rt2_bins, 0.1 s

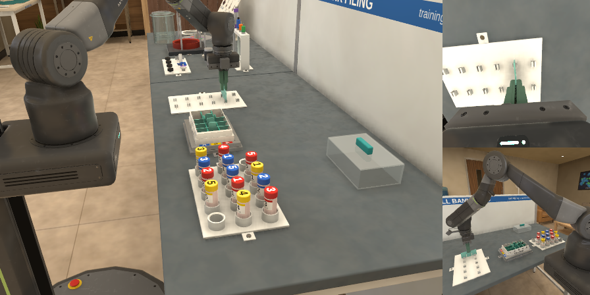R 523 454 56, 0 0 -100, 100 0 0, 1. Base. Camera 288 -889 502, 14 88 -46, 98 -18 -3

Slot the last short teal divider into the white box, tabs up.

0 128 128 142 128 128 128 254 128 128 128
